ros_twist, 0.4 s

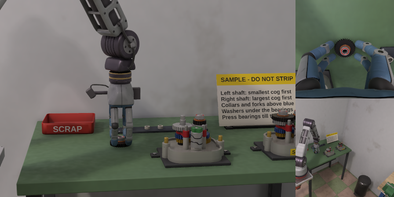R 688 293 23, 0 0 -100, 1 100 0, 50, tips 19 -33 146, 18 33 146, -18 33 146, -18 -33 146. Camera 581 -983 406, 14 97 -21, 99 -14 0

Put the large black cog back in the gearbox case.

twist: {linear: {x: 0.000, y: -0.001, z: -0.019}, angular: {x: 0.00, y: 0.00, z: 0.00}}
gripper: {position: 0.047}
thumb: {thumb_x: 0.000, thumb_y: 0.007, thumb_z: 0.000}
index: {index_x: 0.000, index_y: -0.007, index_z: 0.000}
middle: {middle_x: 0.000, middle_y: -0.009, middle_z: 0.000}
ring: {ring_x: 0.000, ring_y: 0.006, ring_z: 0.000}
